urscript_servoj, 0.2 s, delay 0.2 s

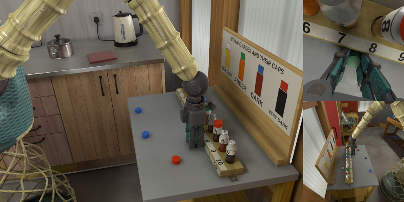R joints 135 17 -27 103 16 -31 -22, 644 -576 883, -1 1 -100, -39 -92 0, 27. Torso joints 636. Base. Camera 126 -1179 1497, 44 76 -49, 84 -53 -7
servoj([2.3547, 0.2948, -0.4784, 1.8007, 0.2817, -0.5473, -0.3785])
rq_move(194)
set_torso([0.636])
set_base([0.000, 0.000, 0.0000])

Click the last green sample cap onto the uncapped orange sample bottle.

servoj([2.3577, 0.2926, -0.4793, 1.8005, 0.2811, -0.5516, -0.3771])
rq_move(255)
set_base([0.000, 0.000, -0.0003])
